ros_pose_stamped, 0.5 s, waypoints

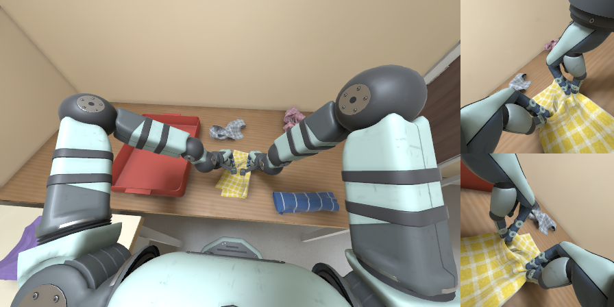R 473 -51 52, -2 12 -99, 98 18 0, 0, tips 13 34 104, 22 43 106, 5 43 103, -8 36 47. L 469 32 58, -1 -30 -95, -99 14 -3, 0, tips 12 -38 103, 23 -41 105, 5 -48 103, -8 -36 47. Base. Head 5 55. Camera 127 7 638, 57 5 -82, 9 -100 0
right_pose: {position: {x: 0.4729, y: -0.0509, z: 0.0517}, orientation: {x: -0.640, y: -0.766, z: -0.039, w: 0.047}}
right_gripper: {position: 0.0000}
right_thumb: {thumb_x: 0.0135, thumb_y: 0.0343, thumb_z: 0.1040}
right_index: {index_x: 0.0219, index_y: 0.0429, index_z: 0.1058}
right_middle: {middle_x: 0.0049, middle_y: 0.0431, middle_z: 0.1028}
right_ring: {ring_x: -0.0083, ring_y: 0.0362, ring_z: 0.0467}
left_pose: {position: {x: 0.4688, y: 0.0322, z: 0.0583}, orientation: {x: 0.647, y: -0.748, z: 0.110, w: 0.103}}
left_gripper: {position: 0.0000}
left_thumb: {thumb_x: 0.0118, thumb_y: -0.0380, thumb_z: 0.1029}
left_index: {index_x: 0.0225, index_y: -0.0412, index_z: 0.1053}
left_middle: {middle_x: 0.0048, middle_y: -0.0475, middle_z: 0.1034}
left_ring: {ring_x: -0.0083, ring_y: -0.0360, ring_z: 0.0470}
base: {forward: 0.0000, left: 0.0000, turn_left: 0.000}
head: {pan: 0.088, tilt: 0.961}

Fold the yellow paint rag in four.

right_pose: {position: {x: 0.4735, y: -0.0508, z: 0.0653}, orientation: {x: -0.645, y: -0.762, z: -0.040, w: 0.043}}
right_thumb: {thumb_x: 0.0147, thumb_y: 0.0525, thumb_z: 0.0960}
right_index: {index_x: 0.0170, index_y: 0.0313, index_z: 0.1008}
right_middle: {middle_x: 0.0048, middle_y: 0.0398, middle_z: 0.1011}
right_ring: {ring_x: -0.0083, ring_y: 0.0346, ring_z: 0.0481}
left_pose: {position: {x: 0.4711, y: 0.0442, z: 0.0716}, orientation: {x: 0.652, y: -0.754, z: 0.060, w: 0.061}}
left_thumb: {thumb_x: 0.0150, thumb_y: -0.0537, thumb_z: 0.0958}
left_index: {index_x: 0.0169, index_y: -0.0307, index_z: 0.1011}
left_middle: {middle_x: 0.0046, middle_y: -0.0428, middle_z: 0.1009}
left_ring: {ring_x: -0.0083, ring_y: -0.0357, ring_z: 0.0472}
base: {forward: 0.0000, left: -0.0004, turn_left: 0.000}
